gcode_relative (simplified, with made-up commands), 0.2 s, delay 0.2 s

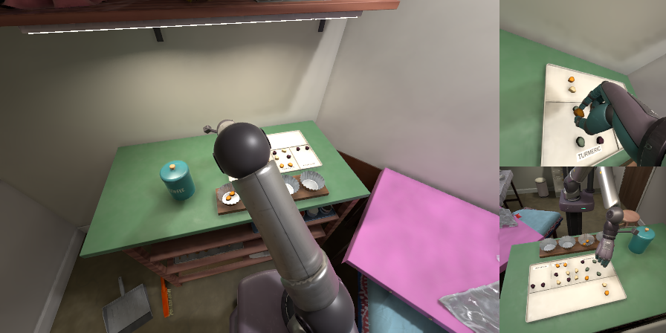R 674 178 79, 0 0 -100, 93 -36 0, 6, tips 15 31 124, 15 61 126, 6 44 67, -10 41 60, -21 40 54. Base. Camera 22 152 691, 67 -3 -74, -5 -100 0

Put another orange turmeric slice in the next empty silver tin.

G91 G1 X-22.8 Y-29.4 Z37.0 A0.0 B0.1 C11.2 S0.0
